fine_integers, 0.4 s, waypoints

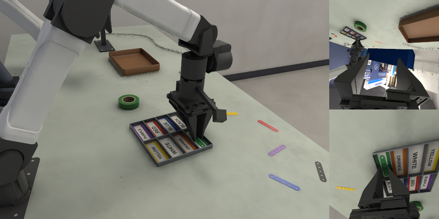R 461 -200 814, 0 0 -100, -96 -28 0, 18. L 249 200 963, 65 -43 -63, 51 86 -5, 75. Camera 263 -690 1210, 19 83 -53, 98 -20 3
46076,-19992,81389,25078,-18898,36,1755,24929,19998,96318,5785,21999,-3487,7500

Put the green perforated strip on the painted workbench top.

46106,-19982,81379,25096,-18916,63,742,24935,19989,96316,5789,22000,-3489,7500
